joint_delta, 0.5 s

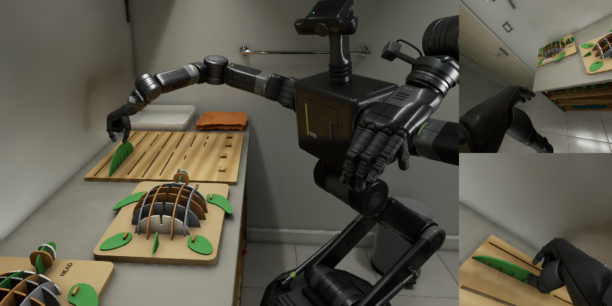R joints 119 57 -113 82 63 -65 68, 637 -449 904, 7 -5 -100, 81 -57 9, 11, tips 15 29 125, 15 65 126, 6 44 74, -10 41 66, -21 39 59. L joints 25 95 30 103 97 -98 16, 378 471 1109, 0 0 -100, -100 0 0, 96, tips 15 12 123, 21 -106 124, 4 -106 125, -13 -107 122, -28 -104 102. Torso joints 181. Base. Camera 818 863 1362, -39 -84 -38, -90 43 -1

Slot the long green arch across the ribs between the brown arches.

R500499500501499499503501t500500500i500500500m500500500r500500500l500500500 B500500500
